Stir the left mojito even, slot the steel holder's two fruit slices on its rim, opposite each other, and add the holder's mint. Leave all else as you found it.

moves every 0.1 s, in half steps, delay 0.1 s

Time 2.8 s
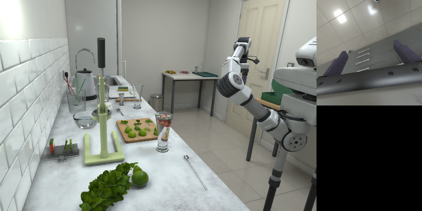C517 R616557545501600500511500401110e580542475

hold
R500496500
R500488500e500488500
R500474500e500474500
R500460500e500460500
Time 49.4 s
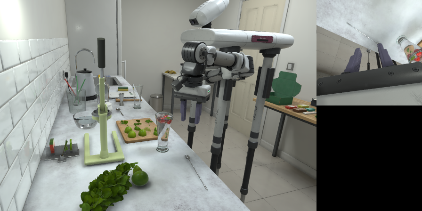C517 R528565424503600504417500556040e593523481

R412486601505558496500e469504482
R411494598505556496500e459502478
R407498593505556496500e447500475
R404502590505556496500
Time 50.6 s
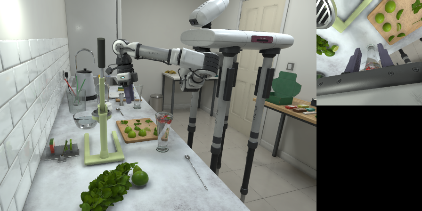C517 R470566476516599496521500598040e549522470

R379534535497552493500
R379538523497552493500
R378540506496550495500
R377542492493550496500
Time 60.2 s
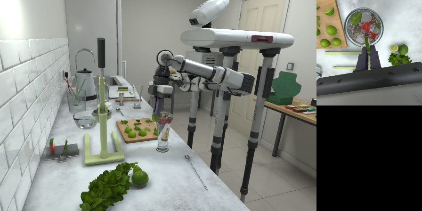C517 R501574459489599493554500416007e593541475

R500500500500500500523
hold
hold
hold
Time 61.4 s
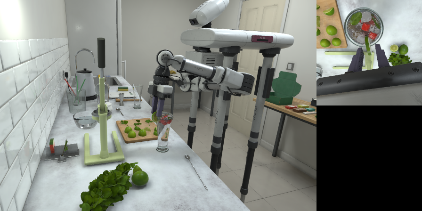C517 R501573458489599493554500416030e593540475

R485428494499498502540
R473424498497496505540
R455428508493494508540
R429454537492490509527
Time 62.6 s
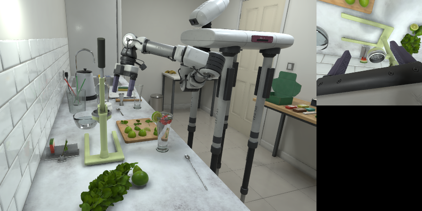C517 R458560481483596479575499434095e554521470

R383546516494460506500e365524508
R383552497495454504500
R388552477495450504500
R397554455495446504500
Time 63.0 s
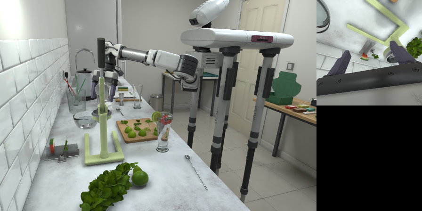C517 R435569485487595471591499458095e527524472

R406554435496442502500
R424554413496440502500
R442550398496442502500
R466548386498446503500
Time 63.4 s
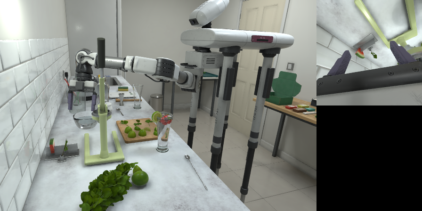C517 R415580474499594467600499496095e505530479

R484544386499452502500
R502536403499464502500
R510526429499478502500
R510512460499490502500
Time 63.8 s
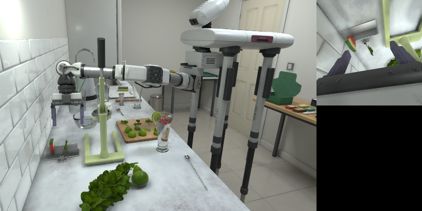C517 R410590453510594468596500529095e494537485

R506504482498496499500
R502500497
R500500500500500500500
hold
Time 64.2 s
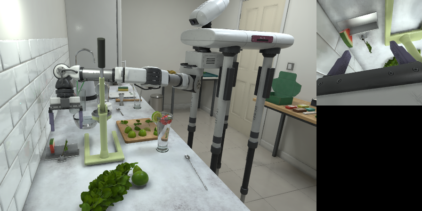C517 R411591448512594467594500534095e493539485

hold
R490506497
R480510495
R474516494
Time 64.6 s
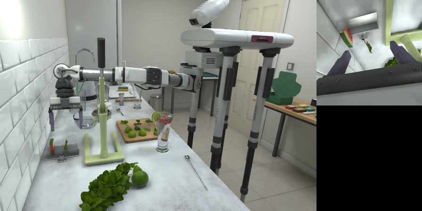C517 R411591448512594468594500534095e493539485

R474518494500502500500
R479526492
R485532494
R490538497
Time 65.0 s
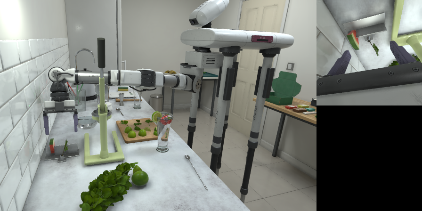C517 R406596447512594468594500533095e486543490

R496542500
R498540499
R501534498
R500522500
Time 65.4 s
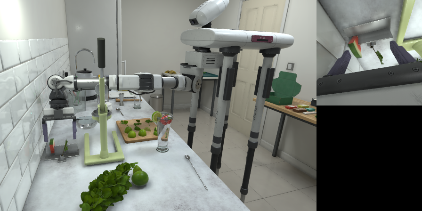C517 R405604446512594468594500533095e485547491

hold
hold
hold
R500498500500500500460
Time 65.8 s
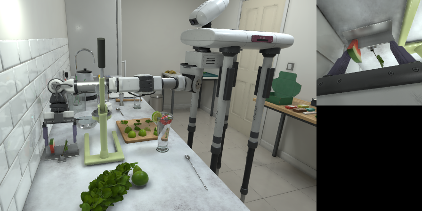C517 R405606446512594468594500533095e485548491

R500500500500500500460
R500500500500500500460
hold
R500500500500500500460
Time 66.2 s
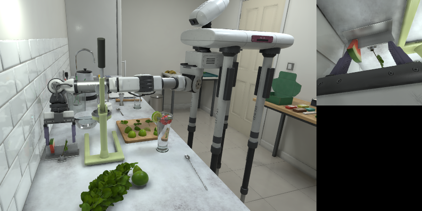C517 R405606446511594468594500533080e485548491

R500500500500500500460
R500500500500500500460
R500500500500500500460
R500500500500500500473
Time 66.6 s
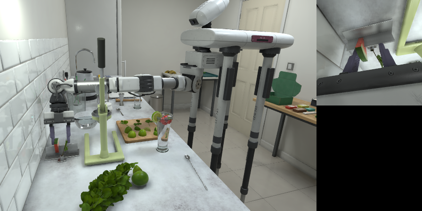C517 R405606446511594468594500533038e485548491

hold
hold
R500500500500500500497
hold
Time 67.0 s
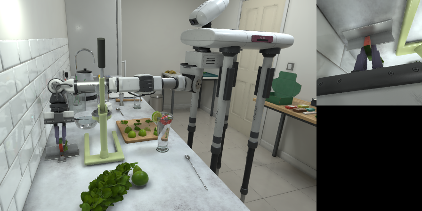C517 R405606446512594468594500533012e485548491

R500500500500500500495
hold
hold
hold
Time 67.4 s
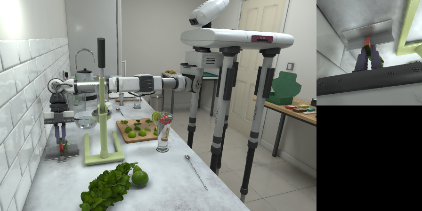C517 R405606446511594468594500533009e485548491

hold
R500500500500500500516
hold
hold
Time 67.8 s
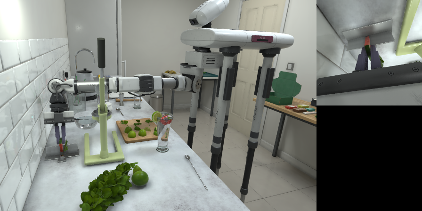C517 R405606446512594468594500533008e485548491

hold
hold
hold
hold
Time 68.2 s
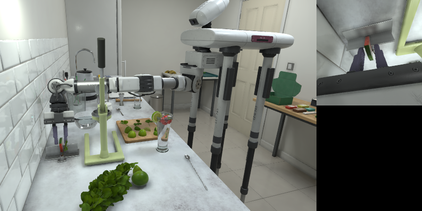C517 R405606446512594468594500533024e485548491

hold
R500500500500500500485
hold
hold
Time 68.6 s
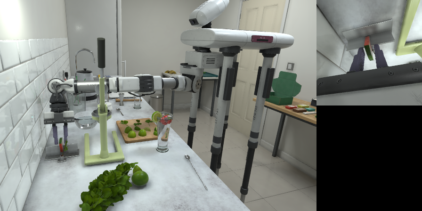C517 R405606446512594468594500533024e485548491

hold
hold
R500500500500500500497
hold
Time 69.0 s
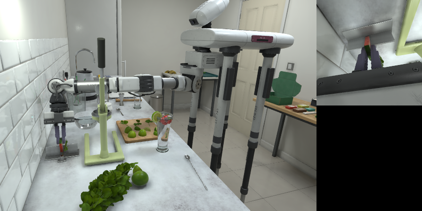C517 R405606446512594468594500533009e485548491

hold
R500478500
R502456501500500500504
R507436504
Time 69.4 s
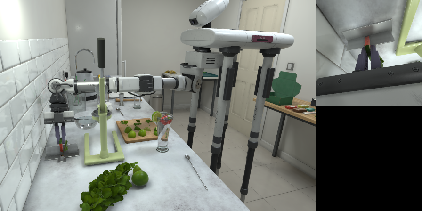C517 R405605446512594468594500533008e485548491

R515430506
R526424515
R536426529502498501497
R530434562503496502500
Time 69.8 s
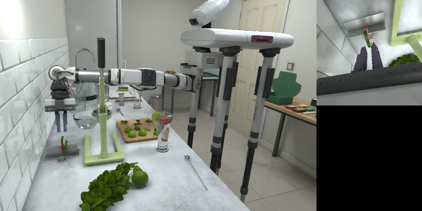C517 R407591448511594468594500533012e488540489

R516444594506492501500
R519454612506488501500
R538458611506486501500
R561460604508484502500
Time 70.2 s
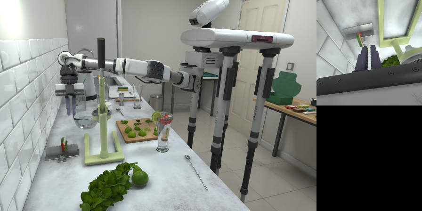C517 R412579464511595470593501537009e496531485

R575462596510480503500
R586466586510476503500
R596470576508472502500
R605470563508470502500
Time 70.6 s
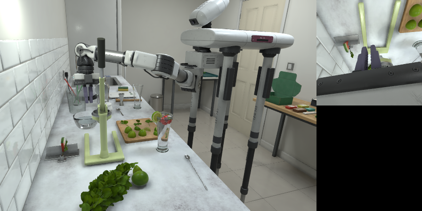C517 R427571483512596476587501549009e508524479

R612468551508466502500
R617468538508462502500
R619470527508458502500
R621470512507454504500
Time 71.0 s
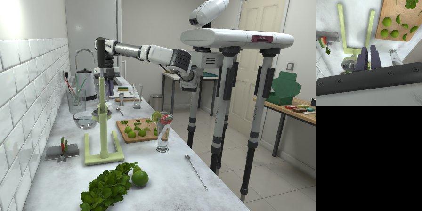C517 R449564493514598483574501567009e525519474

R622470498507450504500
R621470484505446503500e622502491
R619472473505444503500e619518492
R611476462503442502500e614526496
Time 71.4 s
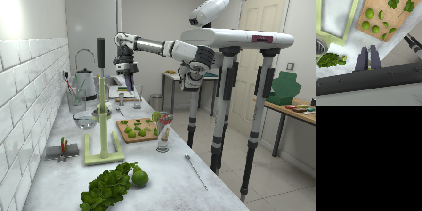C517 R474558494515598491548501588009e549516472

R606478451503440502500e613516509
R597482444501440503500e607510520
R588486438501440503500e597504528
R577494437500440500500
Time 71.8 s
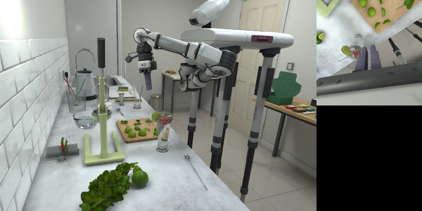C517 R495553484514599499509500600009e572519473

R567500435500440500500
R556510438500442500500
R545520445500446500500
R527528463500456500500
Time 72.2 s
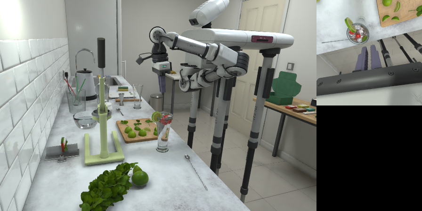C517 R509553472513599505467500595009e587520479

R512528479498468499500
R504520493498484499500
hold
hold
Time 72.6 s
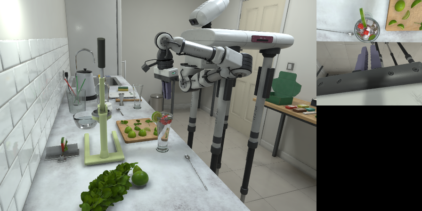C517 R513558466512599508446500584009e591521481

hold
R491500523500504500521
R479500550500510500500
R464504583500518500500
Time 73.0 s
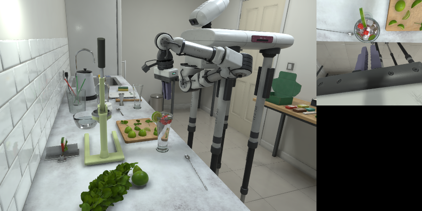C517 R512558468512599508446500584009e591521481

R451508601501526498500e458500477
R438514607501534498500e433502467
R425518602501542498500
R411524591502548497500
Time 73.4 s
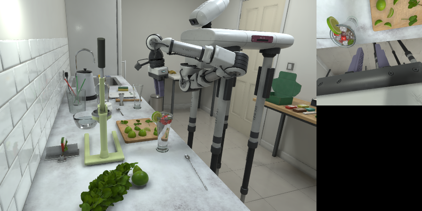C517 R503560486514599505462501592030e583520477

R401528576502554497500
R390532555502558497500
R382532537500560496500
R377532515500560496500
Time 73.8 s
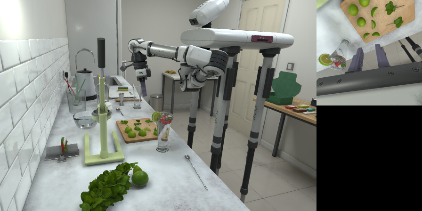C517 R484565502518598500498500600030e557519471

R374530499499560495500
R374528481498558496500
R373524466498556496500
R378520450496554495500
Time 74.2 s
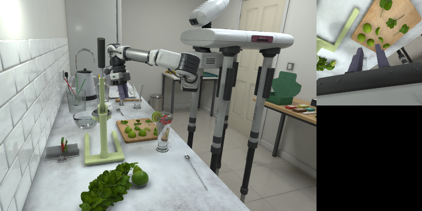C517 R459571504520598492539500592030e529523471

R382518441496550495500
R388514431495546497500
R395512423494544499500
R404508415492542498500
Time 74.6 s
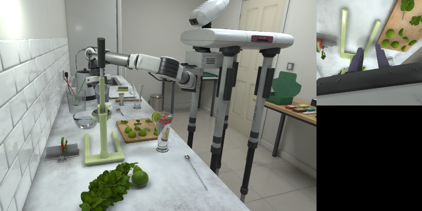C517 R435575494519597483568499573030e509528477

R412506405492538498500
R424504394494536499500
R438504386494534499500
R458502375494530499500
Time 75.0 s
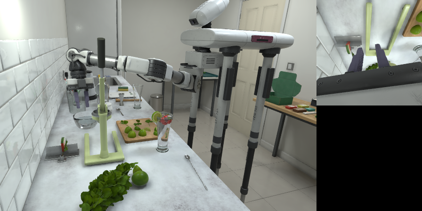C517 R416577476516595475585500552030e497530484

R478502373492526498500
R497502391494518499500
R509502422496512500500
R511500455
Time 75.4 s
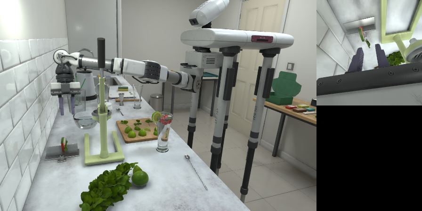C517 R410578454512594469594500535030e491533488

hold
hold
R501500498
hold
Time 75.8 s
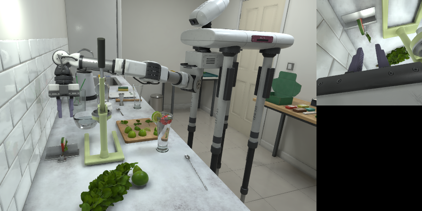C517 R411578448511594468594500533030e492533487

hold
hold
R501500498
hold
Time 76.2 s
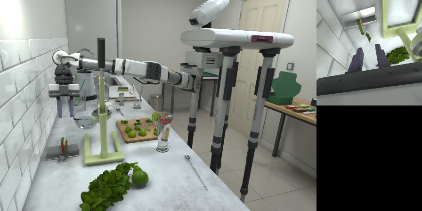C517 R411578448511594468594500533030e492533487

hold
hold
R494520499
R486544496
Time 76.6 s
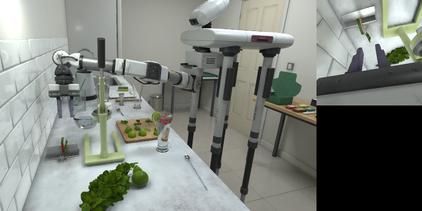C517 R411578448511594468594500533030e492533487

R478568494
R475578495
R481572496
R488560497
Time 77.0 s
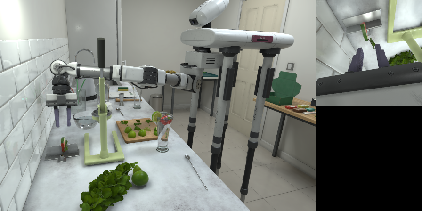C517 R408590447511594468594500533030e488540489

R495550497
R498546499
R500544500
R500536500
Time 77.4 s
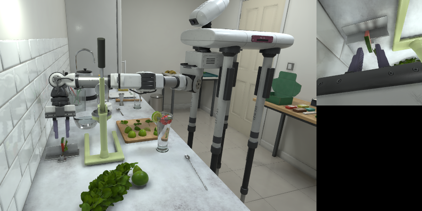C517 R406601447511594468594500534030e487545489

R500524500
hold
hold
hold
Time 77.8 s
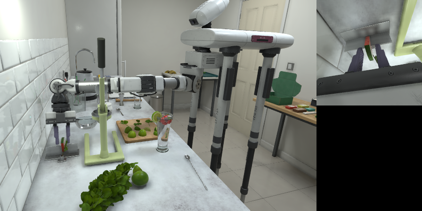C517 R406606447511594468594500533030e487548488

hold
hold
R499498502
hold
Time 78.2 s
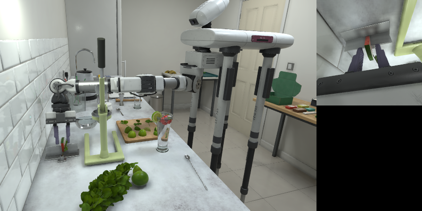C517 R406606447511594468594500533030e487548488

hold
hold
R500500500500500500479
hold
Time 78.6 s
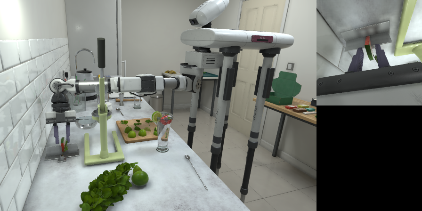C517 R406606447511594468594500533030e487548488

hold
hold
hold
hold
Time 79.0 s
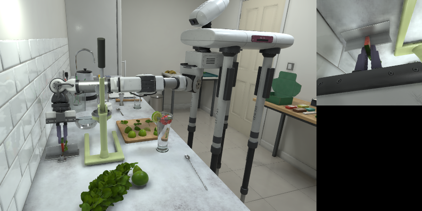C517 R406606447511594468594500533009e487548488

hold
hold
R500478500
R501456498
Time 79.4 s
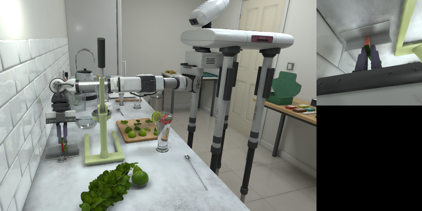C517 R406606447511594468594500533009e487548488

R504432500
R510424503
R518412506
R525408513501500498500
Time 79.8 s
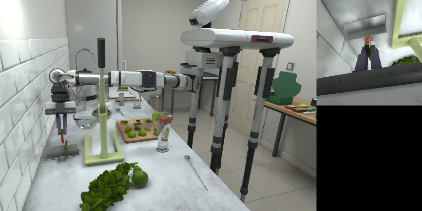C517 R407594447511594468594500533009e488542489

R521414536503498499500
R510426564503496499500
R515440593504492500500
R527450607506488501500
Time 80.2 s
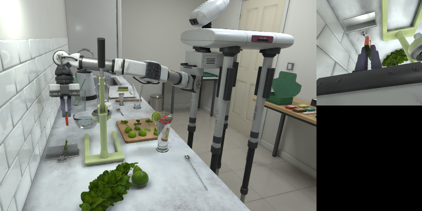C517 R410577454511594469594500534009e492532488

R549460609508484502500
R567466603510482503500
R585472592510478503500
R598474582508474502500e576482462
